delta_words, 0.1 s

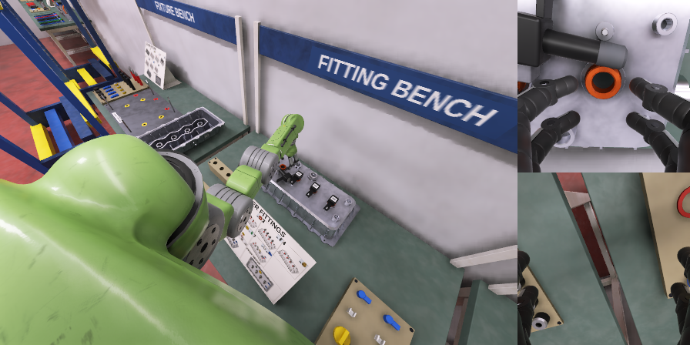R 459 636 -288, 0 100 0, -45 0 89, 126, tips 18 -74 147, 18 74 147, -18 74 147, -18 -74 147. L 139 707 597, -1 100 0, -71 0 71, 45, tips 18 30 147, 18 -31 147, -18 -30 146, -18 30 147. Base. Head 38 53. Camera 803, 0 80 60, 100 0 0

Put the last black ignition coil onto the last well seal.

R right 0i500500500m500500500 L up 14 tipaway 0 open 1t500502500i500499500m500499500r500502500 B500500500 E499500
